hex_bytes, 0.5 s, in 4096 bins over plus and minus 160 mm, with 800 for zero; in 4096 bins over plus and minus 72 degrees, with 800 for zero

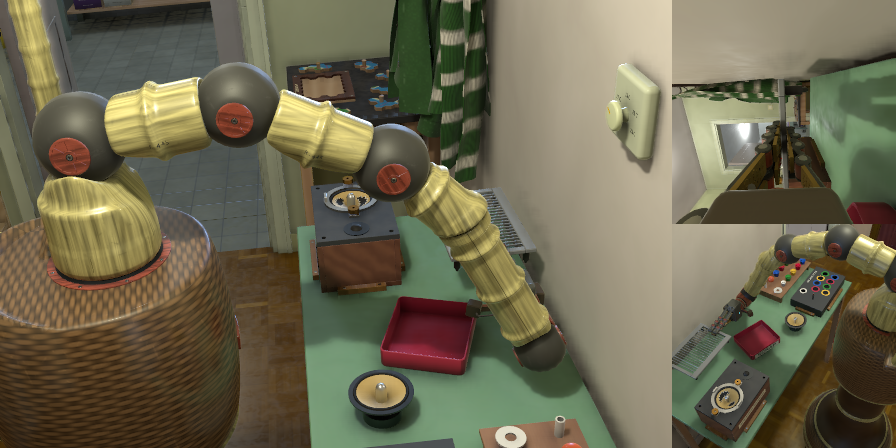R 237 846 1314, -11 -3 99, -1 100 3, 7. Base. Camera 956, -4 50 86, 100 7 0

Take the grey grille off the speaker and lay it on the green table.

8358FB7EA7FF803802FFF800800800
